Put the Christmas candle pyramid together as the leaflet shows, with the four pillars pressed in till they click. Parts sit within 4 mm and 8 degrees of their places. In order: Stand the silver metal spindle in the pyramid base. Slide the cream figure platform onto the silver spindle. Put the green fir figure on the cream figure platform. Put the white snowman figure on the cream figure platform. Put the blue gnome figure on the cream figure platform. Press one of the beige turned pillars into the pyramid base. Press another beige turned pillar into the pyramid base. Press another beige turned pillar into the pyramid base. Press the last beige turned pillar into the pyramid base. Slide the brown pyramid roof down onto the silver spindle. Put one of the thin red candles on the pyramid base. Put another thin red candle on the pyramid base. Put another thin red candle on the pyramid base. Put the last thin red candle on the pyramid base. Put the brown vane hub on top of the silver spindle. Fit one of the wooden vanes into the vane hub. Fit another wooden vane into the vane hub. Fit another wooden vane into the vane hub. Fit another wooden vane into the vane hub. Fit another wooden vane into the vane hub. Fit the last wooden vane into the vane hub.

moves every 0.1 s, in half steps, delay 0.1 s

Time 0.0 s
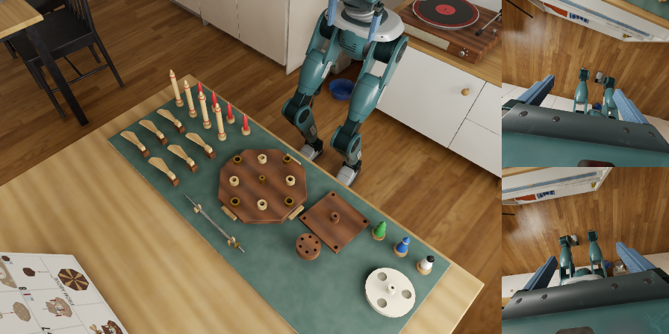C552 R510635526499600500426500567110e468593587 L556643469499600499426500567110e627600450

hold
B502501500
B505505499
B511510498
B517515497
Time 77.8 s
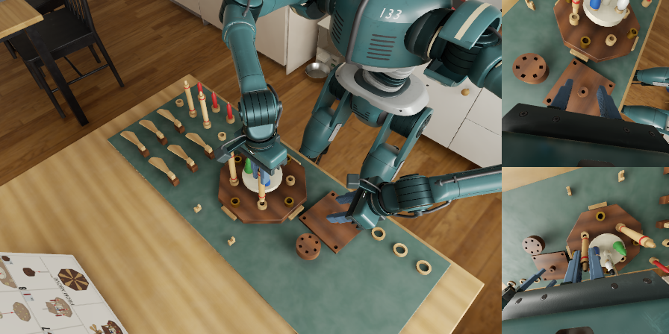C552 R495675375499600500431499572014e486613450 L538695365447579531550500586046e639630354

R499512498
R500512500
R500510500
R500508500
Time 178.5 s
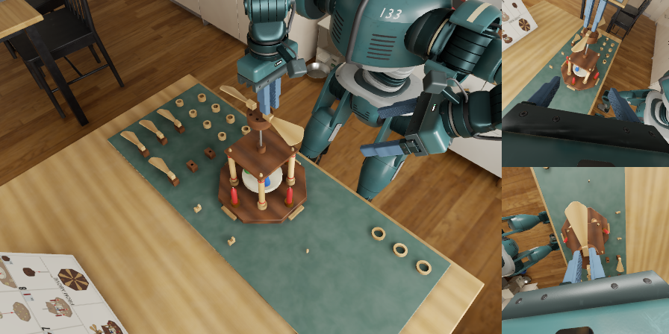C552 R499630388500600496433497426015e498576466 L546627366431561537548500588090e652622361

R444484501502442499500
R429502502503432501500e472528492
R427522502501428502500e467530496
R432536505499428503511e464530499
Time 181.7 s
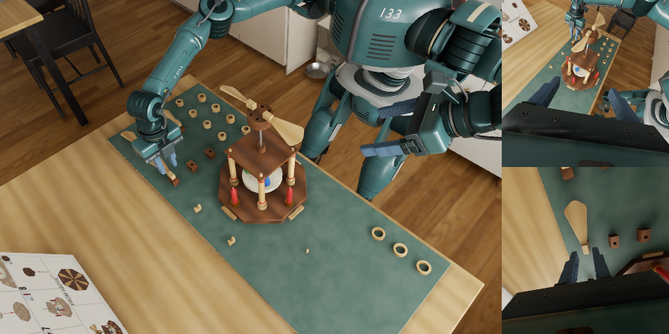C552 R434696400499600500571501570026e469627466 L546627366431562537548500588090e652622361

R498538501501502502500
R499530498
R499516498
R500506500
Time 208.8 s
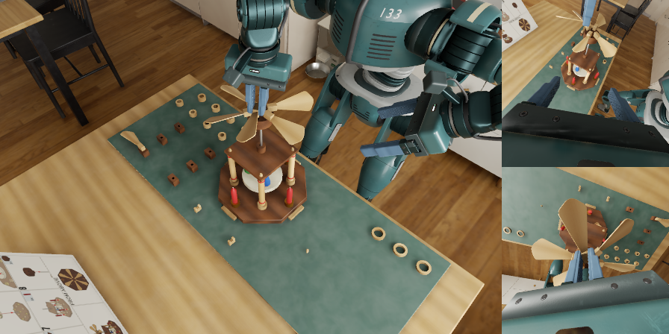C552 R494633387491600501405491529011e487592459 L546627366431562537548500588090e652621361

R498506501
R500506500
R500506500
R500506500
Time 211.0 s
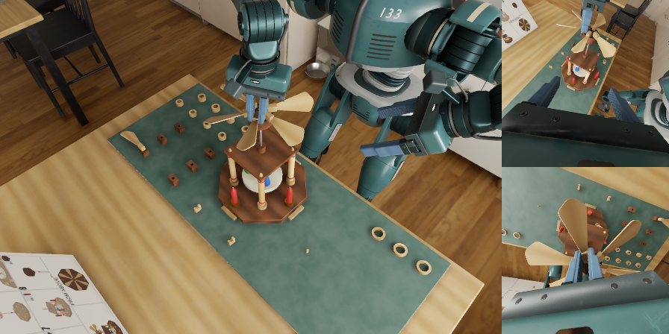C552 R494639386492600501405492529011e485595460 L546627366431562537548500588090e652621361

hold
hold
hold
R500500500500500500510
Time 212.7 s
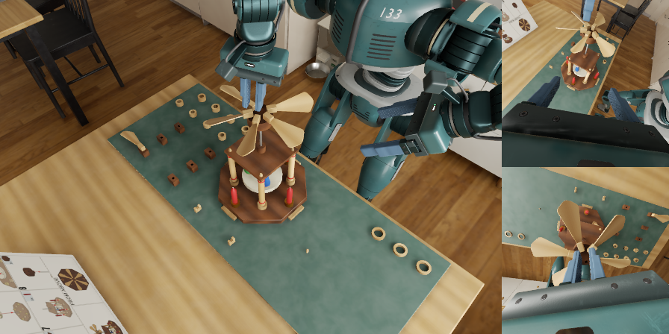C552 R489629388492600502408492539015e485591462 L546627366431561537548500588090e652621361

R411524543499550498500
R413538543499554498511
R417550542499554498500
R417556542500554500500e459520543
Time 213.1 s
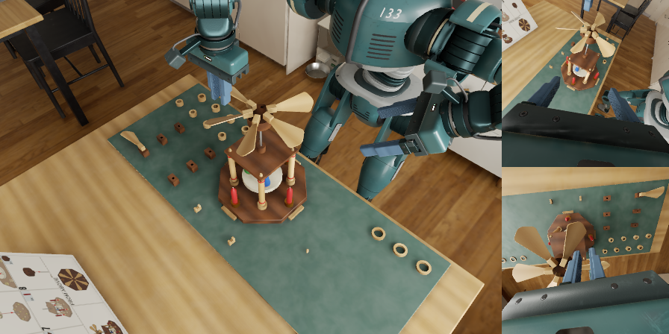C552 R472634397495600503429494570022e475595471 L546627366431562537548500588090e652621361

R420562538498554501500e462522539
R424564537498554501500e465526536
R425566535497554499500e469530533
R425566535499552498500
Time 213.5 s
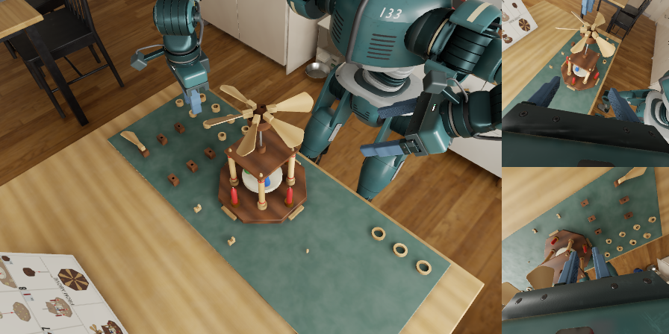C552 R455647405496600504461495592026e468600479 L546627366431562537548500588090e652622361

R423568535497554499500
R425570535498554501500
R427572534498554501500
R429572533498554501500
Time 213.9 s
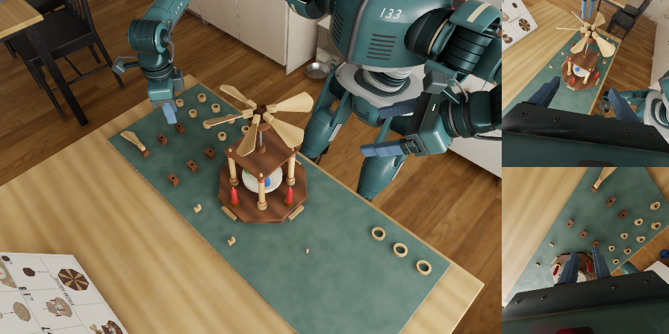C552 R439662413498600503499497600026e463608483 L546627366431562537548500588090e652622361

R427574534498554501500
R430572531498552501500
R428574532498554501500
R432572530498552501500
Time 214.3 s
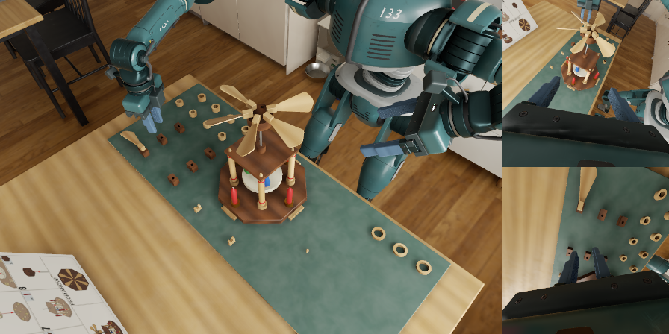C552 R426675419499600502532498595026e461614485 L546627366431562537548500588090e652622361

R440564528498546501500
R449554523498538501500
R459544517499530503500
R466536513499526503500
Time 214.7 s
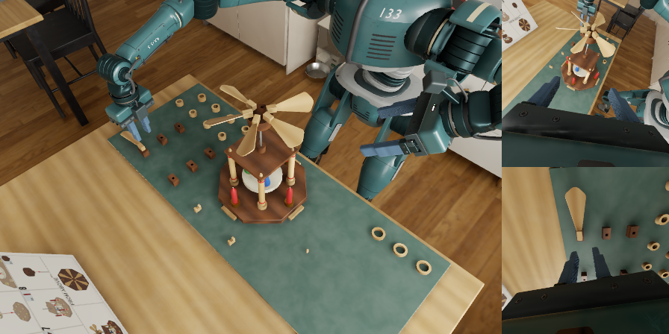C552 R412690425500600501564499577026e461625482 L546627366431562537548500588090e652622361

R481520506
R492508502500506500500
hold
hold
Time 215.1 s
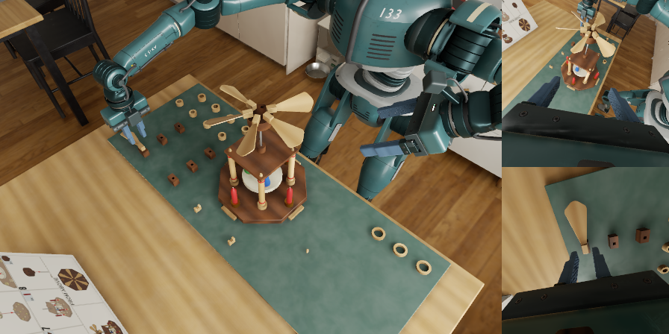C552 R409693427499600500571500570026e461628480 L546627366431562537548500588090e652622361

R501510497
R499522498501500502500
R499536498
R499538498
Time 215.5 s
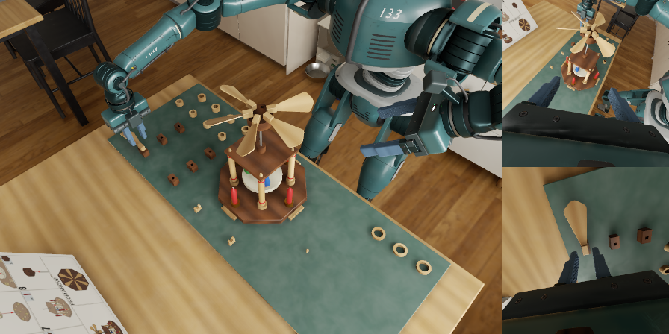C552 R409697426499600501571500570026e462630479 L546627366431562537548500588090e652622361

R499530498
R500516500498502501500
R500506500
hold
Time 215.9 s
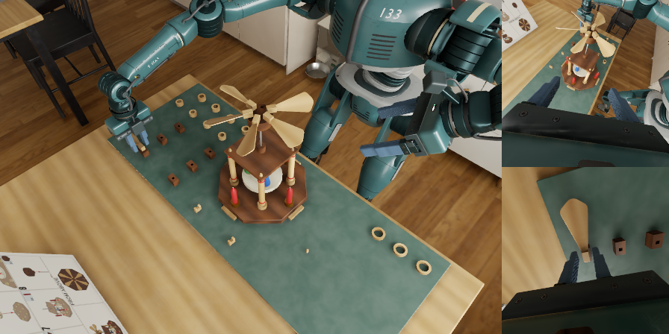C552 R409702426498600500572501570026e462632479 L546627366431562537548500588090e652622361

hold
R500500500500500500474
hold
hold
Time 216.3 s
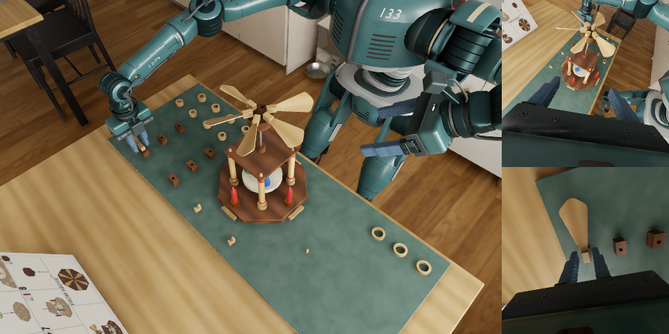C552 R409702426498600500572501570017e462632479 L546627366431562537548500588090e652622361

hold
hold
hold
R500490500
R500478500
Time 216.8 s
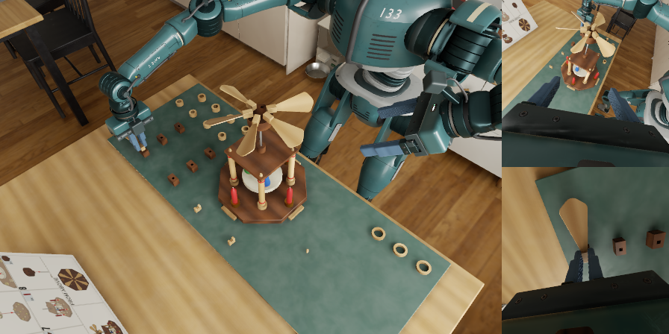C552 R409701426498600500572501570011e462632479 L546627366431562537548500588090e652622361

R500460500
R504448499
R515434493502508499500
R525424488503518501500
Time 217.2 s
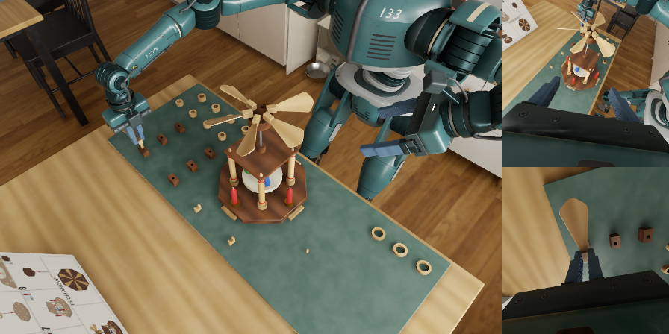C552 R410691426498600500573501568011e461626481 L546627366431562537548500588090e652622361

R541416483503526501500e499438515
R551412477503530501500e504434513
R557412475502532499500
R561412474502532499500
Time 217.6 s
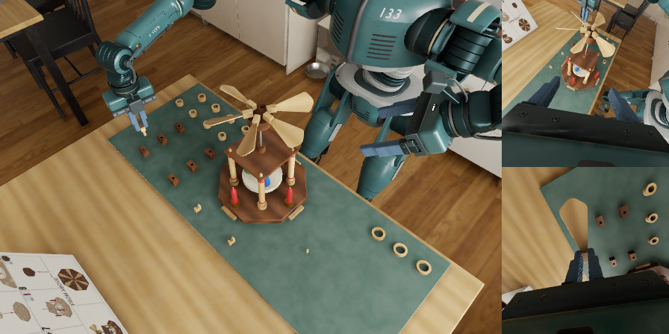C552 R418676422497600502584502554011e461616484 L546627366431562537548500588090e652621361

R564416475504530501500
R567416474504530501500
R571420473503530501500
R573422472502530499500
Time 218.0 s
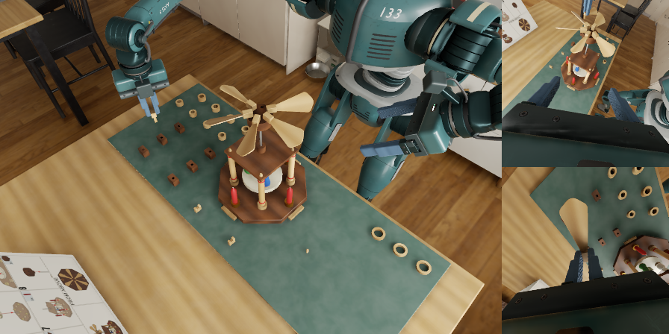C552 R431658417497600504594502534011e464605484 L546627366431562537548500588090e652621361

R576426474504530499500
R577428473504532499500
R580432474503532501500
R584434473503530501500e537456478
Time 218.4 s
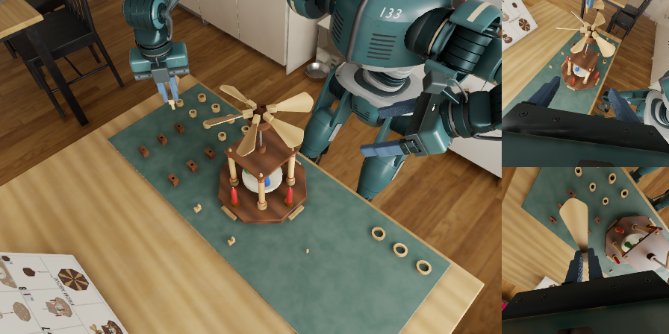C552 R449641410497600507600502509011e470594479 L546627366431562537548500588090e652621361

R588438474504530499500e542458474
R590442473504530499500
R593450474504530499500
R597460475502530499500
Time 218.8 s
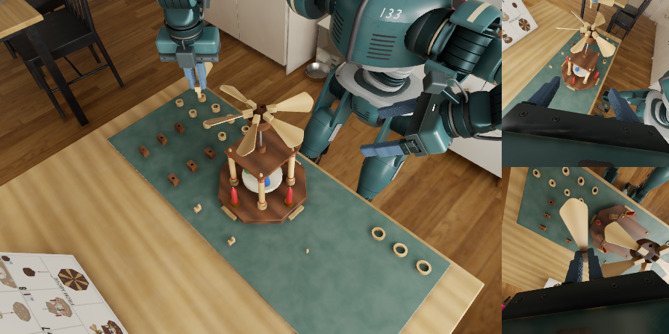C552 R466630405499600509599502490011e477588475 L546627366431562537548500588090e652622361

R600472476502526499500
R601486476502520499500
R596506479502512499500
R583524484
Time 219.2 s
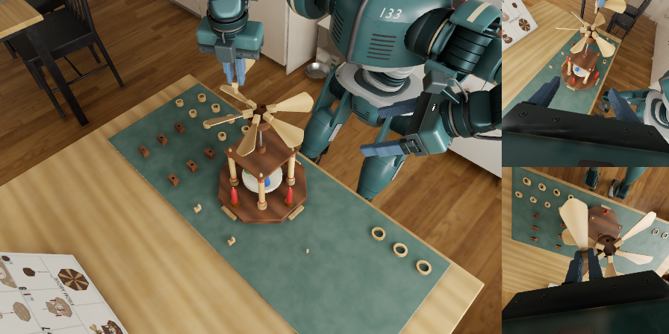C552 R487625400500599510596502473011e485583470 L546627366431562537548500588090e652621361

R558530490
R532526494499500498500
R514516498
hold
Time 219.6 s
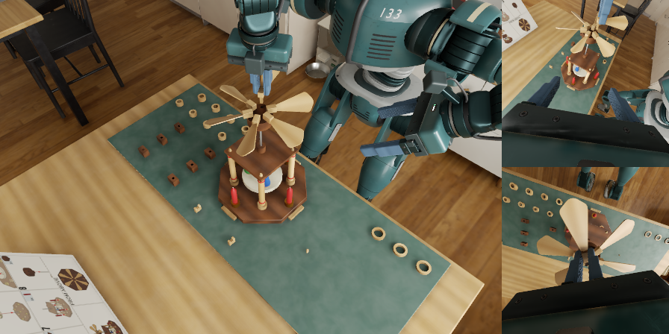C552 R497631398501600510596502472011e487583468 L546627366431562537548500588090e652621361

hold
hold
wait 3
R498504501501500502500
R497508503501498504500
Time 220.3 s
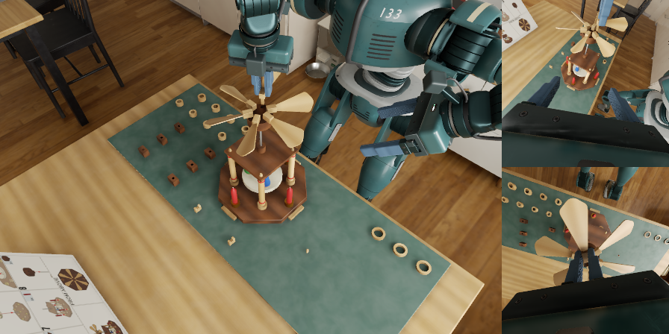C552 R497631398501600510596502472011e487583468 L546627366431562537548500588090e652621361

R499510503
R501510502
R501510502
R500508500
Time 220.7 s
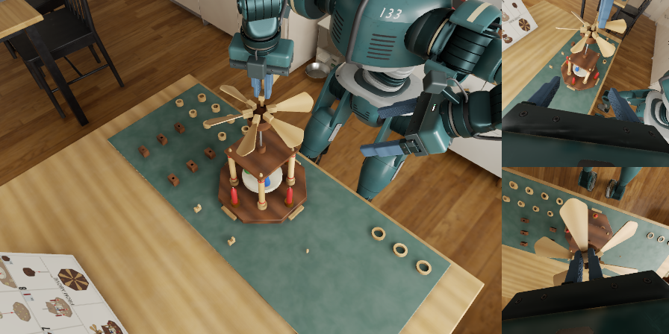C552 R497633399499599510596504473011e486583468 L546627366431562537548500588090e652621361

R500506500
R500506500
R498506501
R498506501
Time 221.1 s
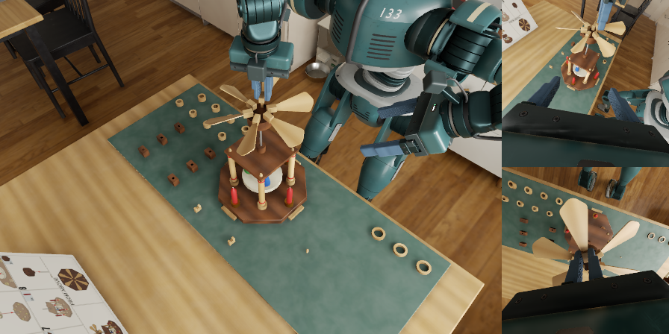C552 R497635399499599510596504473011e486584468 L546627366431562537548500588090e652621361

R501508502
R501510504498500501500
R501510504496500501500e497492511
R499510504494498502500
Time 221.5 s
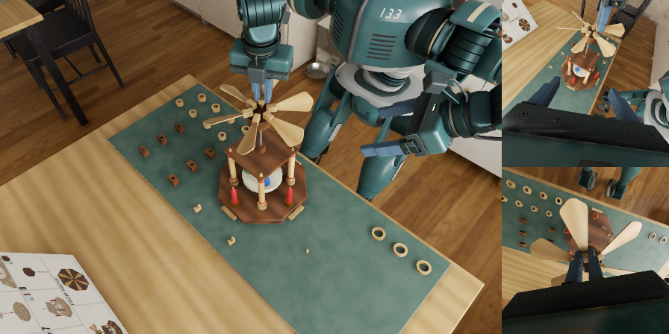C552 R497636399499600509596504473011e485584469 L546627366431562537548500588090e652621361

R501510504494498502500
R499510504494500502500
R499510503494500502500
hold
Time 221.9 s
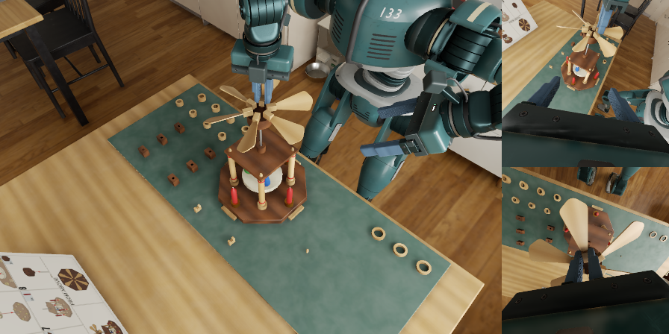C552 R497639400497600505596504474011e484582472 L546627366431562537548500588090e652621361

hold
hold
R501502502500500500510
R501502502500500500504
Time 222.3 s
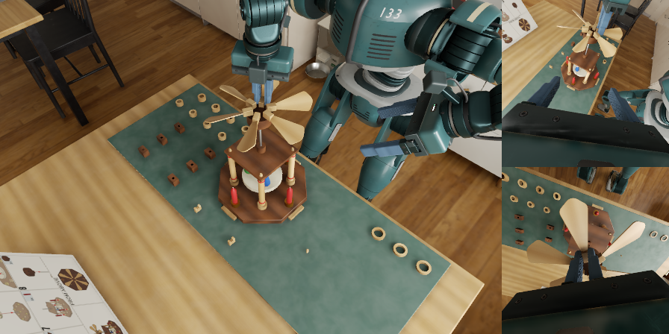C552 R497639400497600504596504474014e483582472 L546627366431562537548500588090e652621361

R500500500
hold
hold
hold
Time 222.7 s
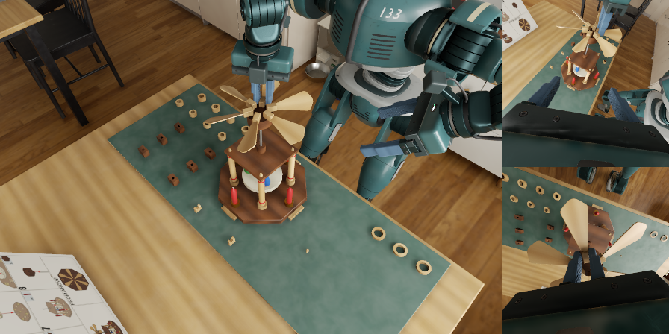C552 R497639400497600504596504474015e483582472 L546627366431562537548500588090e652621361

R500492500
R500482500
R500466500
R499456503
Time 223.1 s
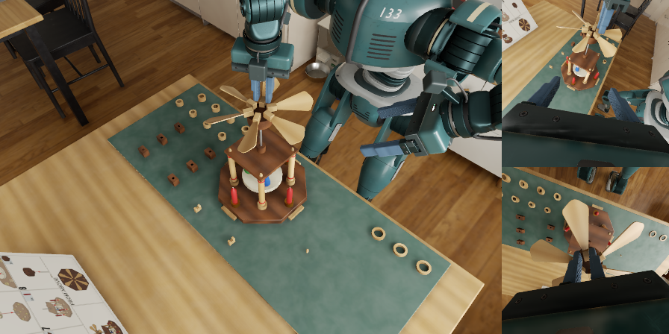C552 R497637400497600504596504474015e484582472 L546627366431562537548500588090e652621361

R491456511
R478462524
R458470545
R441476565
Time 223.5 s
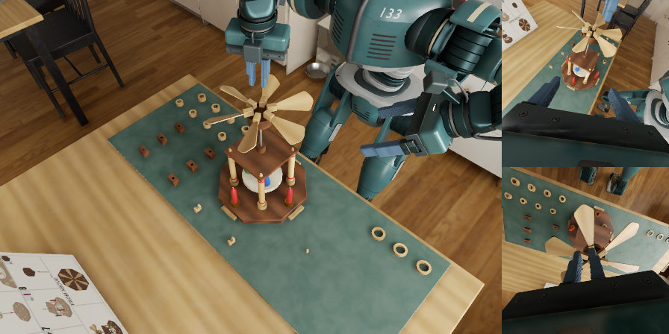C552 R494628404497600504596504474015e484580475 L546627366431561537548500588090e652621361

R432482576496500499500
R431486579493500498525e460500593
R434488576495500497500e467504588
R440492570e475508571
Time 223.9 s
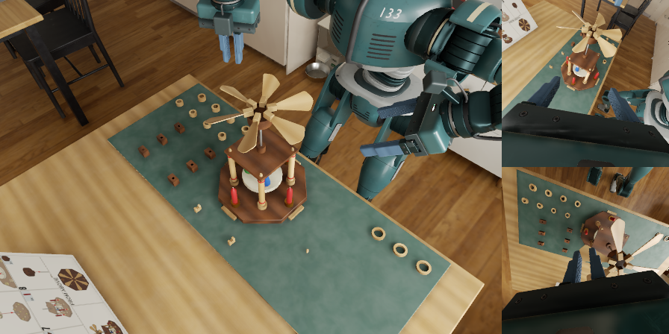C552 R479624421498600500596502474025e475579496 L546627366431561537548500588090e652621361

R455496550
R471498533
R486498515
hold
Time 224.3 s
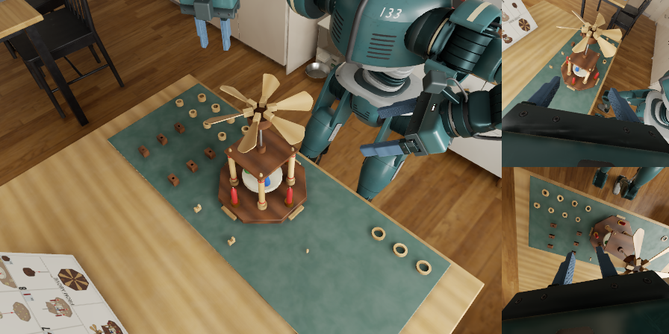C552 R472623429499600501596501474040e472581504 L546627366431562537548500588090e652621361

hold
hold
hold
hold
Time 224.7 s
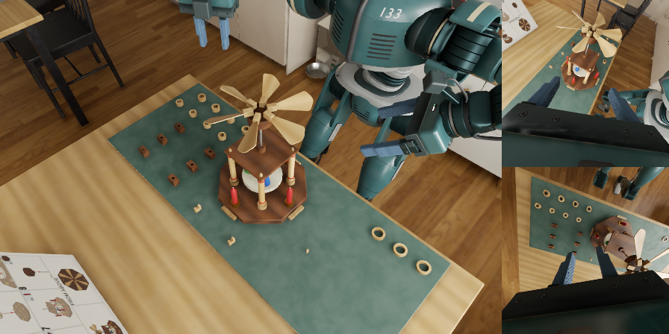C552 R472623429499600501596502474040e472581504 L546627366431562537548500588090e652621361

hold
hold
hold
hold
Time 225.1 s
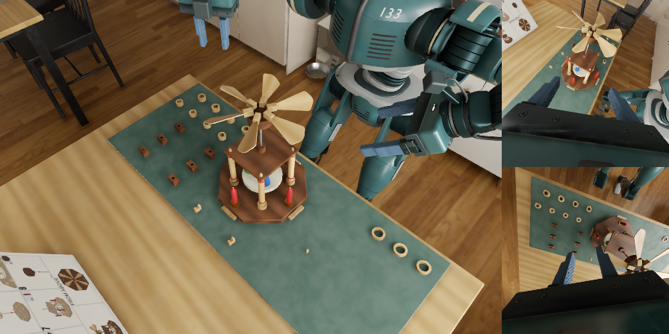C552 R472623429499600501596502474040e472581504 L546627366431562537548500588090e652621361

done
